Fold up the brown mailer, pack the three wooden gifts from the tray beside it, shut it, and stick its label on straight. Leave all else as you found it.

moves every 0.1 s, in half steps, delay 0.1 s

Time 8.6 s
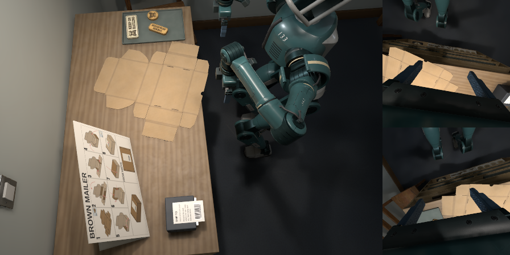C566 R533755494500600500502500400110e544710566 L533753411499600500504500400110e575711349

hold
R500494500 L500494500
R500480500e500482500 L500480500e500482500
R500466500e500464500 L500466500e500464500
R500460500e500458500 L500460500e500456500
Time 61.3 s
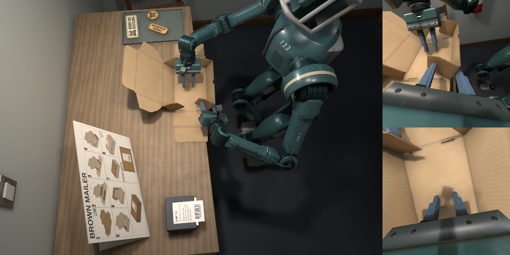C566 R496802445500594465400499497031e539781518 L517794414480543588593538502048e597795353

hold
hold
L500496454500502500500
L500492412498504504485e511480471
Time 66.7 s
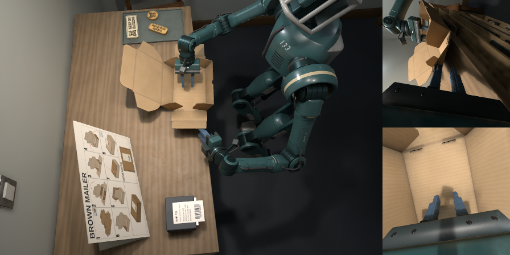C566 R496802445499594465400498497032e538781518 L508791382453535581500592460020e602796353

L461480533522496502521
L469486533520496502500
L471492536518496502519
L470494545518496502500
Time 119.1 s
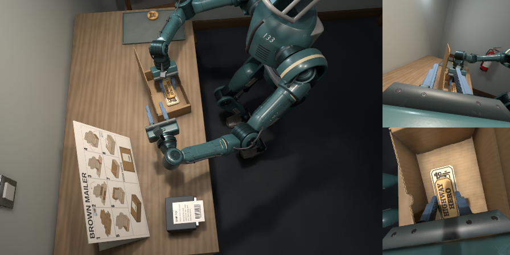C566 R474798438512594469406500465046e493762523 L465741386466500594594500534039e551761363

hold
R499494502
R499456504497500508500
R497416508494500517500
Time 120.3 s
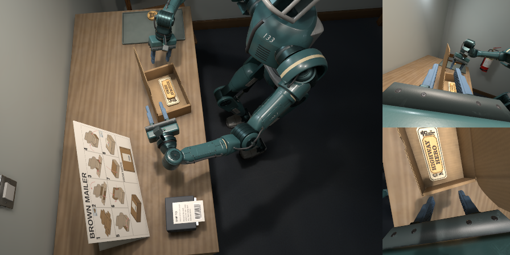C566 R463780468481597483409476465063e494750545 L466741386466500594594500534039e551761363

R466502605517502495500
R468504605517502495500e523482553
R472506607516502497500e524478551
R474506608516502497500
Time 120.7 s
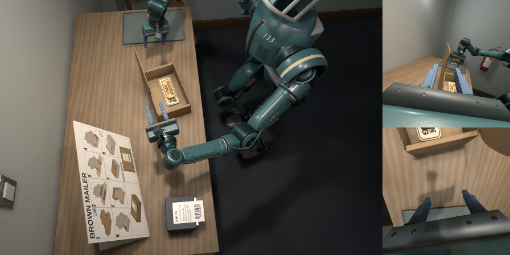C566 R456780491483598497408483464076e498746557 L465741386466500594594500534039e551761363

R478510607515502495500
R482510608515502495500
R485512607514502497500
R486514608514502497500
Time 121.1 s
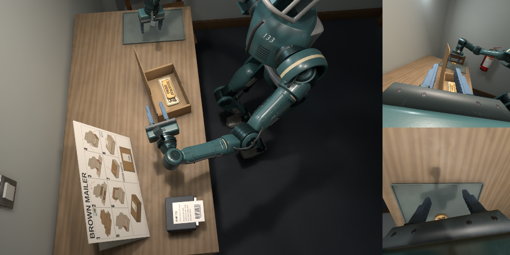C566 R451782518487599509407491464076e506743570 L466741386466500594594500534039e551761363

R488516609514502497500
R491516607514502497500
R495518609515502495500
R497518601512502496500
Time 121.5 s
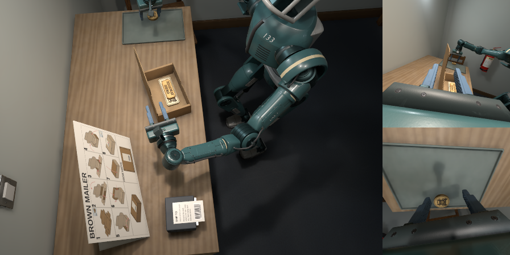C566 R449785539489598518406496465076e512742576 L466741386466500594594500534039e551761363

R497510561507502498500
R499502521503500499500
hold
hold
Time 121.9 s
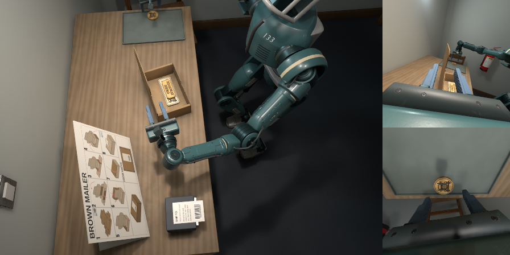C566 R448788553492597523406501466076e516741580 L466741386466500594594500534039e551761363

R501500498
hold
hold
R501500498
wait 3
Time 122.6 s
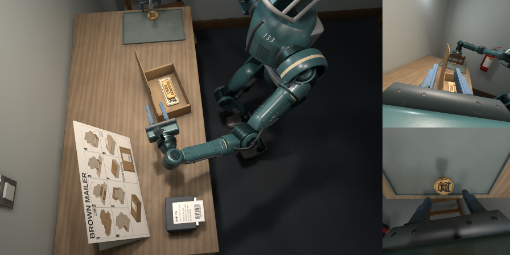C566 R449788552492597523406501466076e516741579 L466741386466500594594500534039e551761363

R508532503e510498508
R513562505e512504509
R511560506e507508505
R504540501
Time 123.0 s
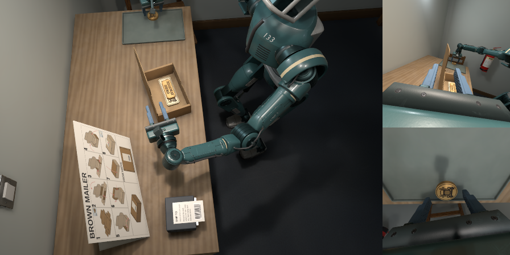C566 R450796553492597523406501466076e517741580 L466741386466500594594500534039e551761363

R500520500
hold
hold
R500500500500500500492
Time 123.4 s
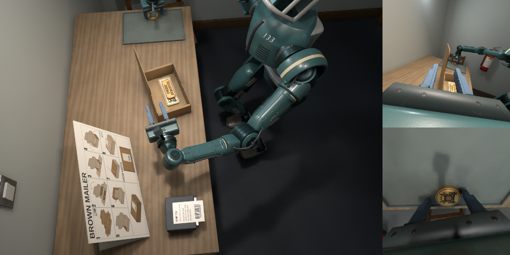C566 R451800553492597523406501466076e517742581 L466741386466500594594500534039e551761363

hold
R500500500500500500492
hold
R500500500500500500492
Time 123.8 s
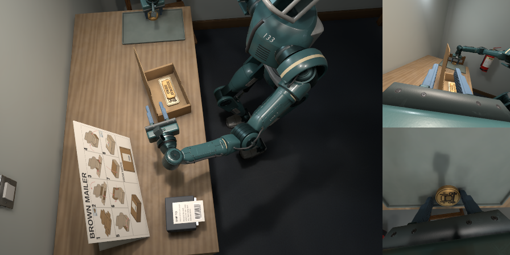C566 R451800553492597523406501466066e517742581 L466741386466500594594500534039e551761363

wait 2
R500500500500500500497
hold
R500500500500500500496
R500500500500500500492
hold
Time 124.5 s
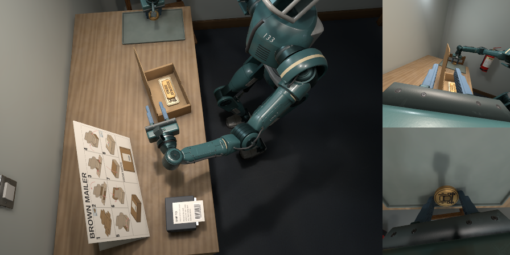C566 R451800553492597523406501466057e517742581 L466741386466500594594500534039e551761363

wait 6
R499458491499494502500
R499420478501488504500
R504428459499478508500
R506458443498470512500
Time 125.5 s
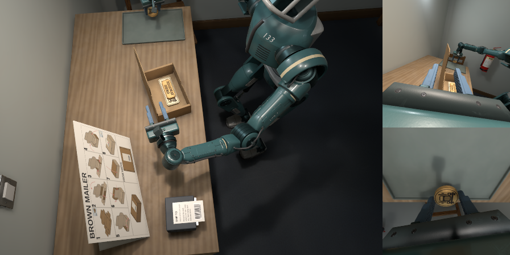C566 R450789550488597523409498459057e517740581 L466741386466500594594500534039e551761363

R504474437498466512500
R504482436498464512500
R507486432498464510500
R507488432500466511500
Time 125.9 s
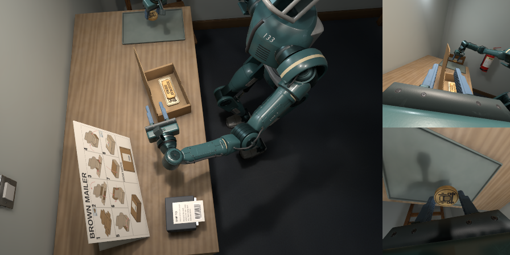C566 R452784536474595516423490437057e517740581 L466741386466500594594500534039e551761363

R506490432500466511500
R506490430501464509500e485500488
R508490426503464510500
R509490427504464508500
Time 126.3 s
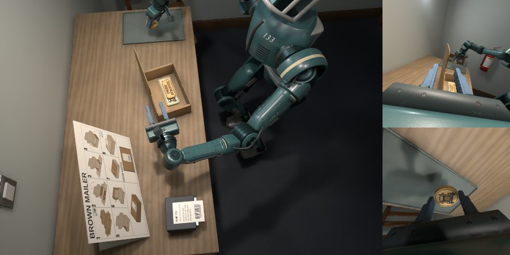C566 R453782520464593509444486418057e514741578 L466741386466500594594500534039e551761363

R510490425504464506500
R509490429506464506500
R511492429506464506500
R512494426506464506500
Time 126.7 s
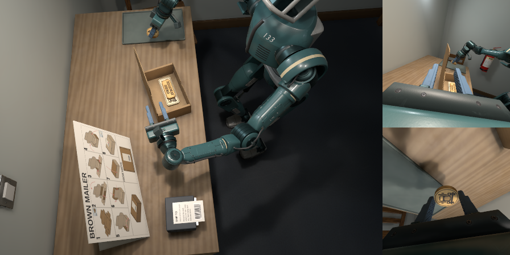C566 R455779504457591502469487406057e508742572 L465741386466500594594500534039e551761363

R512494421506464506500
R511494417505464504500
R511496406506464502500e462502441
R509500399508466503500e458500423
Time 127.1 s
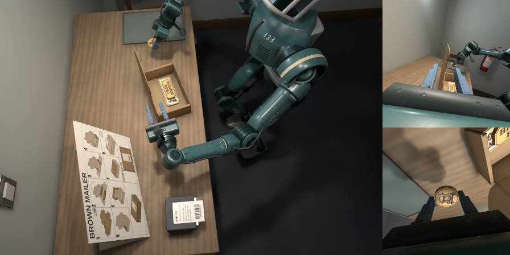C566 R457778487455589494497491400057e501745562 L466741386466500594594500534039e551761363

R505502393506470500500e459504413
R502502390507472498500e463502408
R499504391505474498500e470502402
R497506390505476498500e477500405
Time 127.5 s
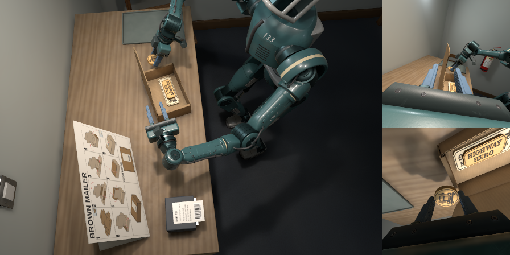C566 R458779463457590489520498402057e492745544 L465741386466500594594500534039e551761363

R494506394506480496500e483492400
R494506400504482495500
R497504437501488498500
R500502481500496500500
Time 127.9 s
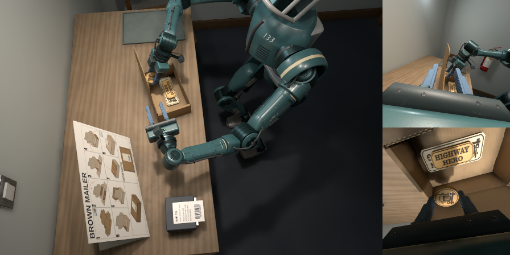C566 R456780441462592487534500406057e488744522 L465741386466500594594500534039e551761363

hold
hold
hold
hold
R503540491504500489500
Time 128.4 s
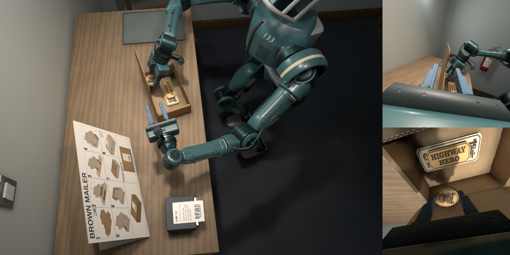C566 R456780440462591486535500406057e488744520 L466741386466500594594500534039e551761363

R506578479508500477500
R504586482508500477500
R504574495506500483500
R501558503
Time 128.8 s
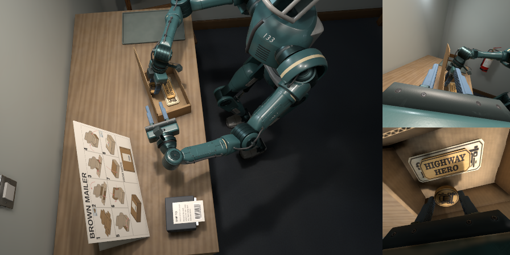C566 R457793437474596491535500406057e489749514 L465741386466500594594499534039e551761363

R500540500501500498510
R500522500
hold
hold
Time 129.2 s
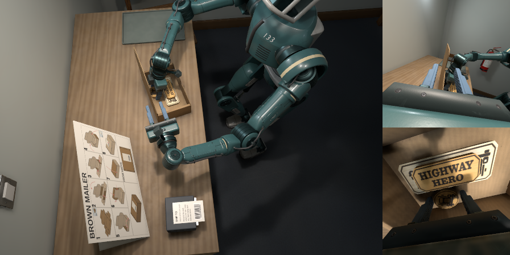C566 R457802437478597492535500406067e491753513 L466741386466500594594500534039e551761363

R499498504
R498458506497500508500
R497414508495500515500e489460526
R494396521492500523500e488454545
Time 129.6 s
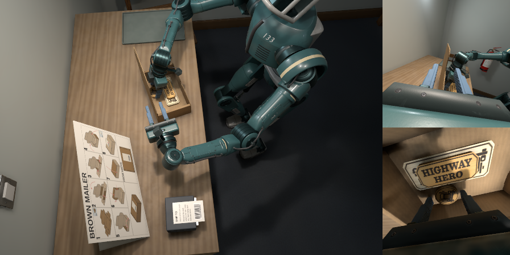C566 R457796438474596491535501406067e490752514 L465741386466500594594499534039e551761363

R494406540488498528495e492464563
R497426550488486521500
R502446548491474512494
R505462540492466505500
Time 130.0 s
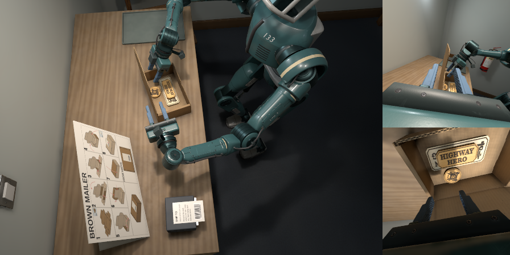C566 R457777446460590481542499409058e489744527 L466741386466500594594500534039e551761363

R507476532492464504495
R508484526493464502500
R506486524493464502495
R505486521493464502500
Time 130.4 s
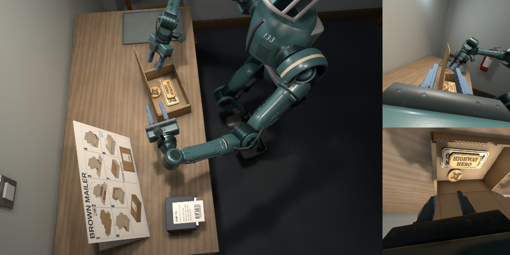C566 R459772453465587465565496424047e491743541 L466741386466500594594500534039e551761363

R505488521495464502496
R503488522495464502500
R501488522494464500500
R498486523494462500500
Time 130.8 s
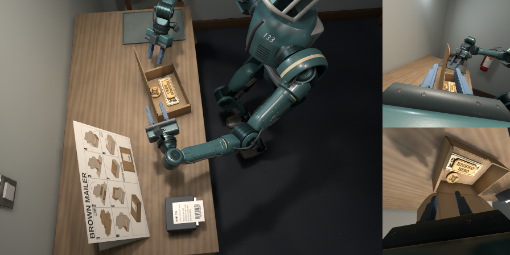C566 R460769458476585453583493445042e495744551 L466741386466500594594500534039e551761363

R496484522493464502500
R494482523493464502500
R489480526495464502500
R485478524495464502500
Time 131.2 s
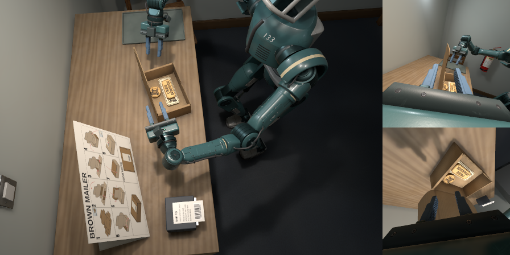C566 R458765464492582443596492474042e497744556 L466741386466500594594500534039e551761363

R483478524493464502500e499490502
R483480524492464504500e497492497
R479480522492464504500
R478480520493464502500
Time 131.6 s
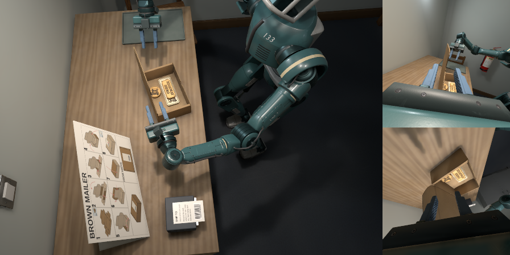C566 R455760468505579439600492499042e497743556 L466741386466500594594500534039e551761363

R472480518492464504500
R465482515492464504500
R458484510493466502500
R446492491495476502500
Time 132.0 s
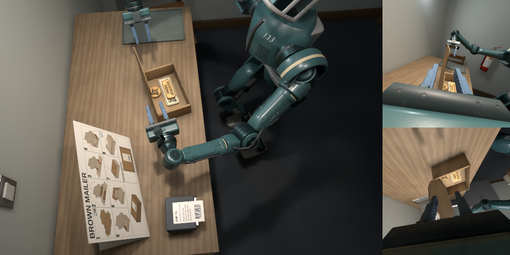C566 R448756472522575438596494526042e494742549 L466741386466500594594500534039e551761363

R433502474497490501500
R442506473500496500500
R471504485
R492502497
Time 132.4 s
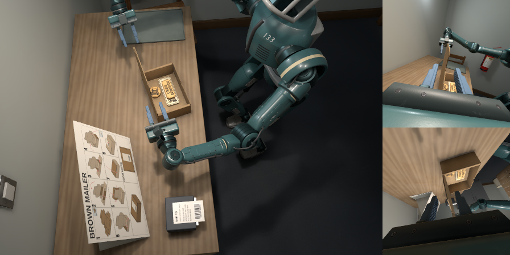C566 R436755468527574438593495535042e488735530 L465741386466500594594499534039e551761363

hold
hold
R505514491501502503493 L493500525500498500497
R512526483 L484500550
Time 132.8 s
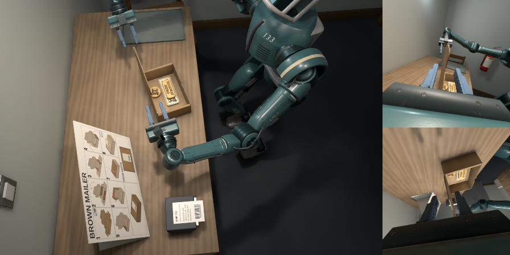C566 R436755468526574439594495535042e488735529 L465741386466500594594500534039e551761363

R512530479499500502492 L481500557500498500500
R511530476497500501492 L480500555500498500492
R511526476499500502492 L483500547
R509522482500500500492 L486500538500500500492
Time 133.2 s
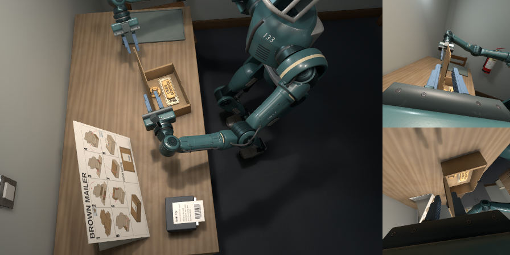C566 R439762463525575438594497534023e489740531 L461741399465500594594500535028e550764367

R504514489500500500492 L493502521
R501506496500500500492 L497500508502500501492
R501500498500500500494
R500500500500500500496 L500500500500500500495
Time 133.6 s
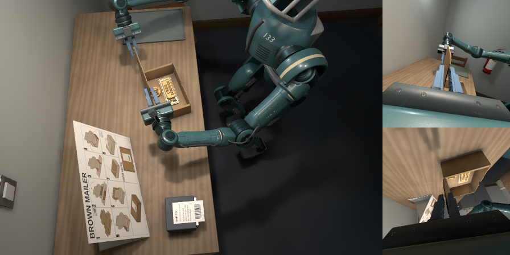C566 R439765461525575438594497534008e489742531 L460741403465500594594500535012e548765369

R500500500500500500497 L501500498
L501500498500500500497
R500500500500500500497
hold
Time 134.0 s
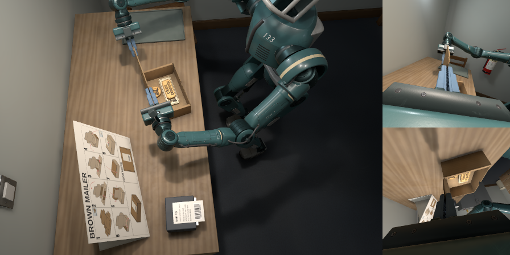C566 R439765461525575438594497534003e489742531 L460741403465500594594500535002e548765369

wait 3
L500500500499500504500
L506500502492500523500
L511502504485500541500
L513502505480500550500
